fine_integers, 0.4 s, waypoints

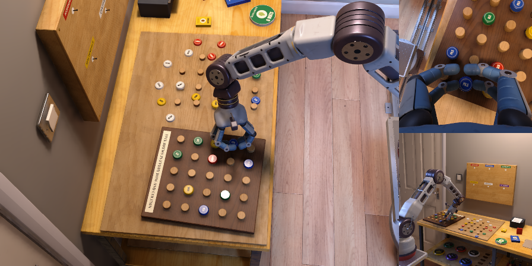R 870 57 60, -16 48 -87, 95 30 -1, 5, tips 18 -16 127, 18 5 124, -18 20 131, -18 -20 131. Base. Camera 821 720 1370, 11 -47 -88, -99 -11 -6
87004,5694,5984,-15906,-21587,-4134,545,1842,-1620,12703,1842,525,12444,-1842,1998,13075,-1842,-1974,13098,0,0,0

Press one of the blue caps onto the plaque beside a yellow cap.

87138,5738,4488,-15906,-21587,-4134,2146,1842,-1841,13055,1842,1876,13040,-1842,1849,13028,-1842,-1822,13052,1,0,-4
